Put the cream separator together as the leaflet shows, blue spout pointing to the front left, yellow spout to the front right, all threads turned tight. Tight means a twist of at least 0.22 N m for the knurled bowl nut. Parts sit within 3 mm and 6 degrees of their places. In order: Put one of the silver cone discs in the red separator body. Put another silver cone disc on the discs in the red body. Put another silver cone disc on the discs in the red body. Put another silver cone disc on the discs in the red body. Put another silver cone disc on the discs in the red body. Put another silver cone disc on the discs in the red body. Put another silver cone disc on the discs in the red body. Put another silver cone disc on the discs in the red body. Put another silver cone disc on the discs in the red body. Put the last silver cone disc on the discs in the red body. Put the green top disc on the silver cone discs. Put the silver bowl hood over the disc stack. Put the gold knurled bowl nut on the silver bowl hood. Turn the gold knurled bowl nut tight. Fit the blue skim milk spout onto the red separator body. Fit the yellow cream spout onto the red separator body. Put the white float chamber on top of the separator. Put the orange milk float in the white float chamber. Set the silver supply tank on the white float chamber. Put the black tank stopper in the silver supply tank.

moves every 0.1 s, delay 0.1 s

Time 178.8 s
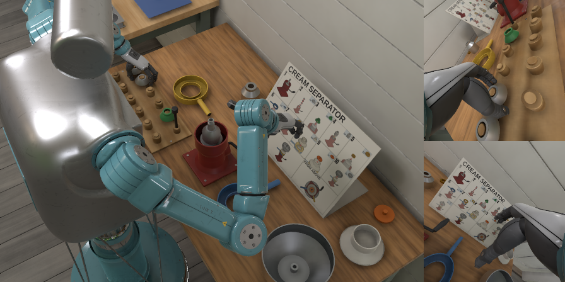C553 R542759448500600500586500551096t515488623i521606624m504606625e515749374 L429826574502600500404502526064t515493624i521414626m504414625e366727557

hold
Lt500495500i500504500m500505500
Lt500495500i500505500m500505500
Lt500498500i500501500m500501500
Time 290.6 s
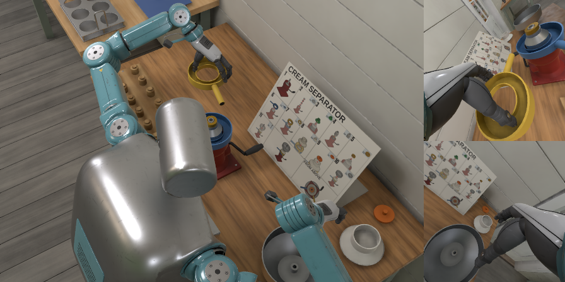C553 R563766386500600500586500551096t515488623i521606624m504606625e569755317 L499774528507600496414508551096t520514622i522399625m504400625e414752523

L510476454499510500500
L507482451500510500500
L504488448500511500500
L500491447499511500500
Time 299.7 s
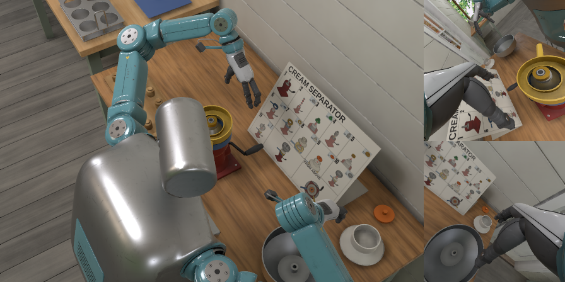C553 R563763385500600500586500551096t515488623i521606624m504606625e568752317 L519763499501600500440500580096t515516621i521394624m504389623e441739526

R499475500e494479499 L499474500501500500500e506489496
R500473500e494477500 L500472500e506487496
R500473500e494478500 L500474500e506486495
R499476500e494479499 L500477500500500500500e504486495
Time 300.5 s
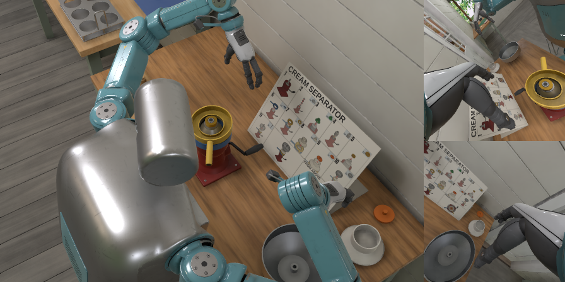C553 R562740385501600500586499551096t515488623i521606624m504606625e563733317 L518740499501600500440500580096t515516621i521394624m504389623e445727521

R501479501e495481499 L501479500e504485495
R501481500e495482500 L501481500e504486495
R500482500e495484500 L500482500e504487495
R500481500e495482500 L500481500e504486494
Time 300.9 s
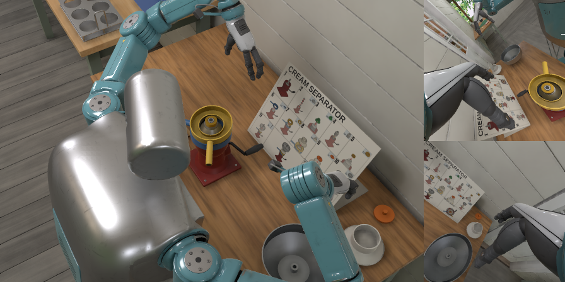C553 R562732385501600501586499551096t515488623i521606624m504606625e561726317 L518732499501600500440500580096t515516621i521394624m504389623e447721519

R500481500e495481499 L501481500e504485494
R501482500e496483500 L501482500e506488494
R501485501e496486501 L501485501e506491494
R501490501499500501500e496489499 L501490501500500501500e505494494
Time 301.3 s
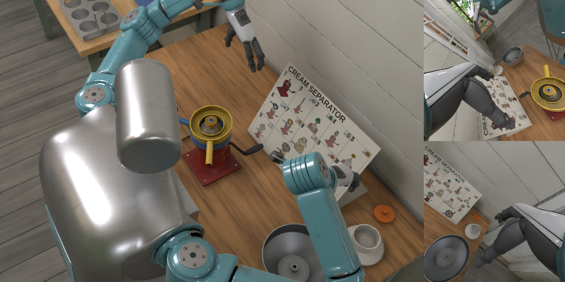C553 R562725386501600501586499551096t515488623i521606624m504606625e559719317 L519725499501600500440500580096t515516621i521394624m504389623e449716517

R501496500e497495499 Le505499496
Re499499500 L500500500
L501501500
hold
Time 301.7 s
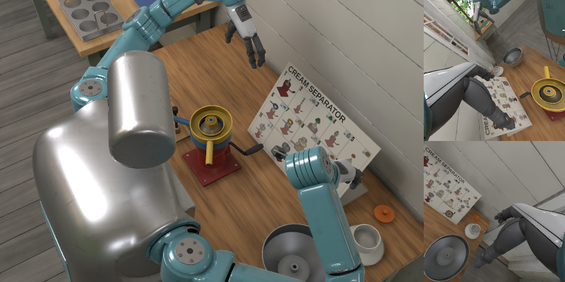C553 R563724386500600500586500551096t515488623i521606624m504606625e558718316 L519724499500600500440500580096t515516621i521393624m504389623e450716516

hold
R505509502t500502501i500498501m500497500e498502495
R512520505500502499500t500503501m500499500e496502488
R518532507500503500500t500513503i500492502m500496500e494502484
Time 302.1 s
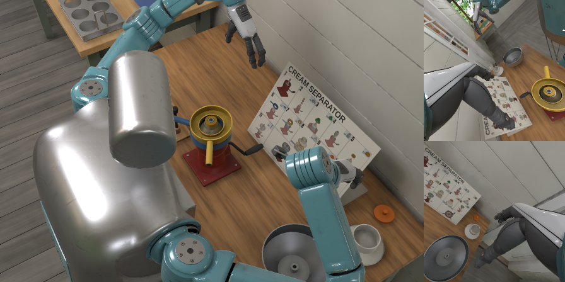C553 R564726386500600500586500550096t515489623i521605625m504605625e558718314 L519723499500600500440500580096t515516621i521393624m504389623e450716516

R521539509501504500500t500503501i500497501e495509488
R524545510501504500500t500510502i500494502m500496501e496517494
R525546511501504499500t500496499i500501499m500499500
R526546511501504499500
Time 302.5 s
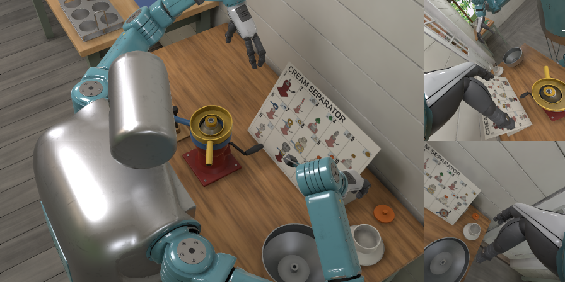C553 R575745391500600500590500545086t515498626i521598627m504601626e556724311 L519723499500600500440500580096t515516621i521393624m504389623e450716516

R525547511500504499500i500503499
R525547511500504499500
R525547511501505499500
R525547511501505499500
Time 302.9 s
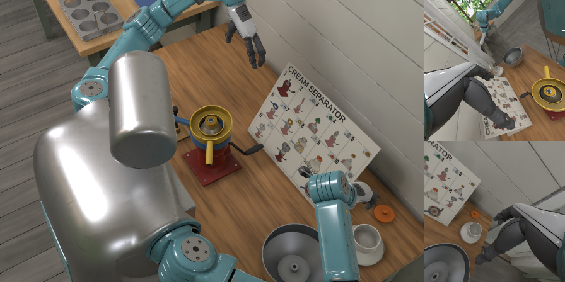C553 R584763395501600500592499540093t515493624i521601625m504601625e555733314 L519723499500600500440500580096t515516621i521393624m504389623e450716516

R526547511501504499500
R526546512500504499500
R525547511500504499500
R525547511501504499500
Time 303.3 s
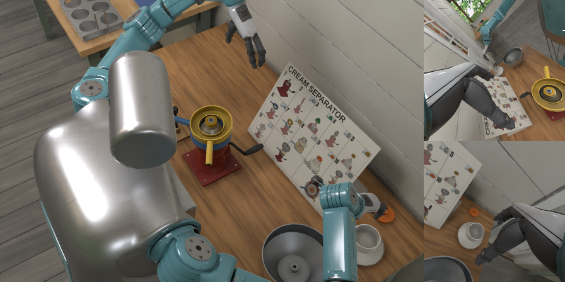C553 R595782399501600500594499534094t515492624i521601626m504601625e555741320 L519723499500600500440500580096t515516621i521393624m504389623e450716516

R525546511501504499500 Li500496498
R525544511501505499500
R523542510500504499500
R518533508500503499500
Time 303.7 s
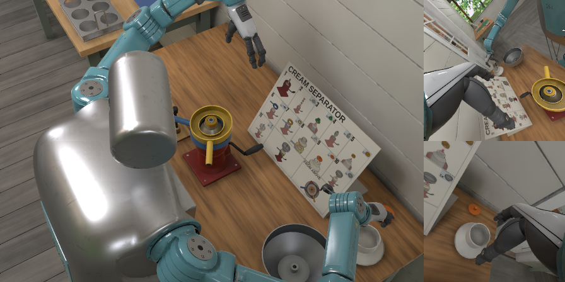C553 R605801404502600501596498528094t515492624i521601626m504601625e553749330 L519723499500600501440500580096t515516621i521393624m504389623e450716516

R512523506
R506511504501501499500
R502504501
hold
